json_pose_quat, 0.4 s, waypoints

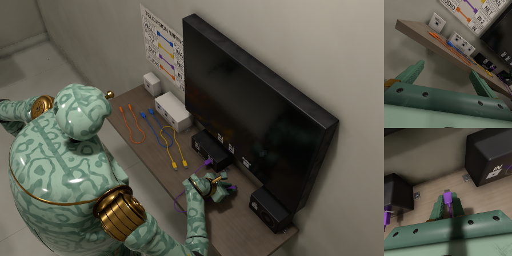R 525 -178 843, 76 -11 -64, -15 -99 0, 19. L 215 418 798, 99 -10 -7, -6 -92 38, 110. Base. Camera -87 -771 2169, 39 53 -75, 80 -60 -1
{"right": {"position": [0.525, -0.178, 0.843], "rotation": [0.030, 0.903, -0.068, 0.423], "gripper": 0.019}, "left": {"position": [0.215, 0.418, 0.798], "rotation": [0.166, 0.724, 0.107, 0.661], "gripper": 0.110}, "base": [0.000, 0.000, 0.000]}

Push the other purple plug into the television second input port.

{"right": {"position": [0.522, -0.139, 0.928], "rotation": [0.012, 0.904, -0.024, 0.427], "gripper": 0.000}}
